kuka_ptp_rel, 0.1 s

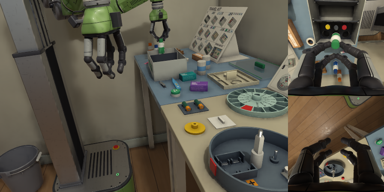R joints 68 -29 92 50 121 147 -5, 224 -551 997, 0 0 -100, 54 84 1, 24, tips 18 -20 147, 18 20 147, -18 20 147, -18 -19 146. L joints -17 -10 69 51 54 -141 68, 495 70 953, 1 1 -100, -100 8 0, 16, tips 18 14 146, 18 -18 146, -18 -5 146, -18 5 146. Torso joints 772. Base. Camera 247 -1069 1147, 10 91 -41, 98 -16 -11

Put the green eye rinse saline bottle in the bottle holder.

R: PTP_REL {A1 0.10, A2 -0.09, A3 0.06, A4 0.04, A5 0.03, A6 0.00, A7 -0.09}
R: GRIP(24.6)
L: PTP_REL {A1 -0.01, A2 0.07, A3 -1.26, A4 0.43, A5 -1.09, A6 1.50, A7 -1.07}
L: GRIP(1.8)
